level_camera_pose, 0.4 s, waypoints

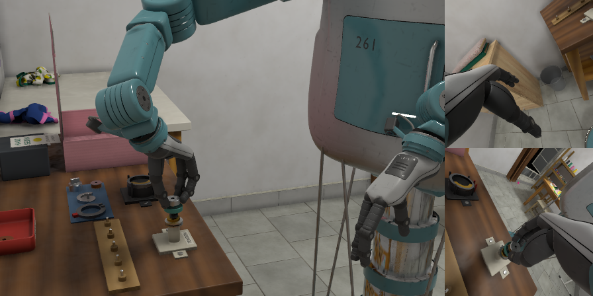R -89 412 912, 0 100 0, 69 0 73, 20, tips 14 29 124, 24 65 125, 7 65 125. L 241 406 742, 0 100 0, 75 0 66, 96, tips 15 12 123, 21 -106 124, 4 -106 125. Camera 1306, 0 33 94, 100 0 0
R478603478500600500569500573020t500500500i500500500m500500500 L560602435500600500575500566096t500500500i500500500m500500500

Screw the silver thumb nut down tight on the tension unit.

R478603478500600501598500483005t502510498i499496499m499496499 L560602436
